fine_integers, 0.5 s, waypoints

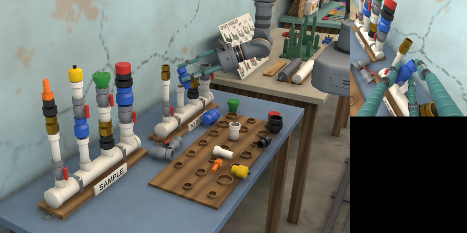R 639 14 1006, 79 48 -37, 44 -4 90, 49. Base. Camera -55 1245 1504, 46 -78 -43, -86 -51 0
63863,1443,100626,13834,18387,14550,4942,0,0,0

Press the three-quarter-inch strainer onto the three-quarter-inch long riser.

66784,-1692,101721,10117,16390,15702,4025,0,7,2
